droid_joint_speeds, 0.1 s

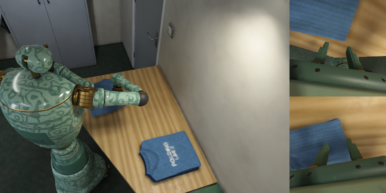R joints 56 64 -78 114 94 -91 133, 371 -311 106, -1 0 -100, -82 -57 0, 46. L joints 73 -15 -107 89 99 -94 83, 253 -137 105, -1 0 -100, -81 -59 1, 46. Torso joints 428. Base. Camera -619 -627 1381, 63 8 -77, 18 -98 5

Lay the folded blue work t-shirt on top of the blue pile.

[0.03, -0.07, -0.01, -0.04, 0.03, -0.07, 0.05, 0.58, 0.00, 0.07, 0.01, 0.04, -0.02, 0.02, -0.04, 0.58, 0.000, -0.094, -0.058, 0.00]
